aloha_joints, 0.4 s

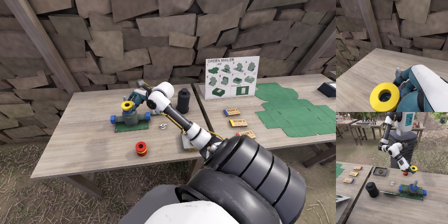R joints 9 31 113 42 -62 53, 532 -272 243, 28 66 -70, 92 -39 0, 33, tips 15 14 124, 15 80 126, 6 45 63, -10 42 56, -22 42 51. Torso joints 416. Head -45 47. Camera 50 -61 737, 47 -48 -74, -71 -70 0
[0.159, 0.549, 1.979, 0.734, -1.090, 0.923, 0.35, 0.015, 0.014, 0.124, 0.015, 0.080, 0.126, 0.006, 0.045, 0.063, -0.010, 0.042, 0.056, -0.022, 0.042, 0.051, 0.416, -0.791, 0.826]

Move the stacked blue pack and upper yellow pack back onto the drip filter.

[0.439, 0.453, 1.679, 0.693, -1.141, 0.814, 0.19, 0.016, 0.033, 0.122, 0.017, 0.062, 0.123, 0.006, 0.045, 0.063, -0.010, 0.043, 0.056, -0.022, 0.042, 0.051, 0.416, -0.789, 0.826]
